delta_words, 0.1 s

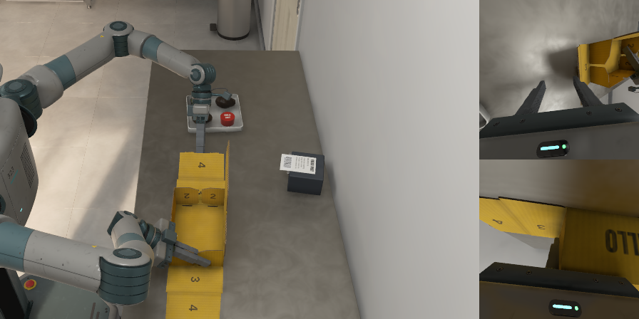R -44 1286 923, 83 56 1, 0 -2 100, 2. L -79 1250 1334, 0 87 -50, 0 -50 -87, 72. Base. Camera 1316, 3 69 72, 100 -4 0

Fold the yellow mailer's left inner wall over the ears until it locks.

R down 1 away 1 tipnear 1 close 2 L up 26 near 47 tipnear 2 open 1 B500500500
